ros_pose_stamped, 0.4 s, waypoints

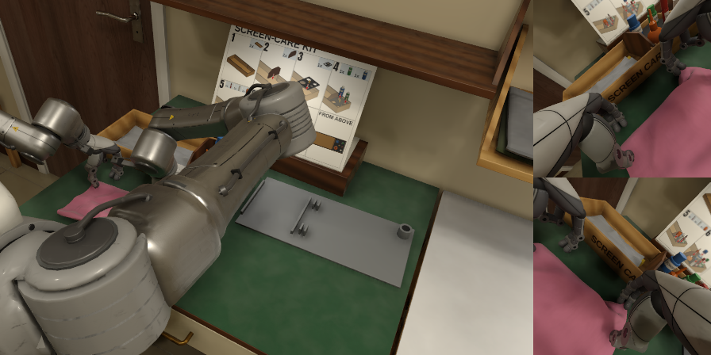R 585 46 21, -15 -3 -99, 98 16 -16, 45, tips 13 19 134, 25 82 135, 7 80 135, -11 43 70. L 586 237 21, -15 2 -99, -98 16 15, 42, tips 14 -23 134, 25 -82 136, 7 -80 135, -11 -43 69. Base. Camera -63 -428 800, 72 24 -65, 39 -92 9
right_pose: {position: {x: 0.5855, y: 0.0457, z: 0.0207}, orientation: {x: -0.646, y: -0.759, z: 0.060, w: 0.050}}
right_gripper: {position: 0.0453}
right_thumb: {thumb_x: 0.0134, thumb_y: 0.0193, thumb_z: 0.1339}
right_index: {index_x: 0.0254, index_y: 0.0818, index_z: 0.1354}
right_middle: {middle_x: 0.0072, middle_y: 0.0797, middle_z: 0.1346}
right_ring: {ring_x: -0.0107, ring_y: 0.0435, ring_z: 0.0702}
left_pose: {position: {x: 0.5859, y: 0.2367, z: 0.0210}, orientation: {x: 0.646, y: -0.760, z: -0.058, w: 0.050}}
left_gripper: {position: 0.0417}
left_thumb: {thumb_x: 0.0140, thumb_y: -0.0229, thumb_z: 0.1338}
left_index: {index_x: 0.0253, index_y: -0.0816, index_z: 0.1356}
left_middle: {middle_x: 0.0069, middle_y: -0.0799, middle_z: 0.1353}
left_ring: {ring_x: -0.0107, ring_y: -0.0434, ring_z: 0.0691}
base: {forward: 0.0000, left: 0.0000, turn_left: 0.000}

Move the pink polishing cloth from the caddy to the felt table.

right_pose: {position: {x: 0.5844, y: 0.0464, z: 0.0235}, orientation: {x: -0.647, y: -0.759, z: 0.055, w: 0.047}}
right_gripper: {position: 0.0440}
right_thumb: {thumb_x: 0.0137, thumb_y: 0.0205, thumb_z: 0.1344}
right_index: {index_x: 0.0259, index_y: 0.0811, index_z: 0.1354}
right_middle: {middle_x: 0.0071, middle_y: 0.0815, middle_z: 0.1356}
right_ring: {ring_x: -0.0107, ring_y: 0.0435, ring_z: 0.0715}
left_pose: {position: {x: 0.5847, y: 0.2375, z: 0.0260}, orientation: {x: 0.647, y: -0.760, z: -0.049, w: 0.043}}
left_gripper: {position: 0.0400}
left_thumb: {thumb_x: 0.0140, thumb_y: -0.0217, thumb_z: 0.1338}
left_index: {index_x: 0.0253, index_y: -0.0796, index_z: 0.1356}
left_middle: {middle_x: 0.0069, middle_y: -0.0795, middle_z: 0.1354}
left_ring: {ring_x: -0.0107, ring_y: -0.0434, ring_z: 0.0715}
base: {forward: 0.0001, left: -0.0003, turn_left: 0.000}
